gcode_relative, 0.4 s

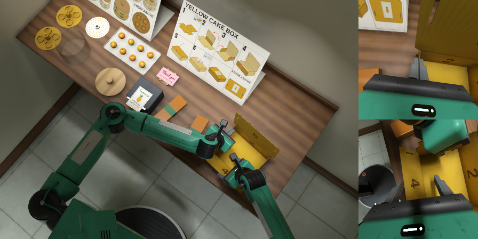R 540 -227 66, 18 50 -84, 96 -28 4, 80. L 683 -165 65, 68 -19 -71, -28 -96 -1, 1. Base. Camera 201 -279 1670, 25 19 -95, 49 -87 -5

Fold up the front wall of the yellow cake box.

T1 G91 G1 X14.6 Y-4.2 Z9.7 A0.4 B1.2 C0.2 S60.4
T2 G91 G1 X0.0 Y0.0 Z0.0 A0.0 B0.0 C0.0 S0.0
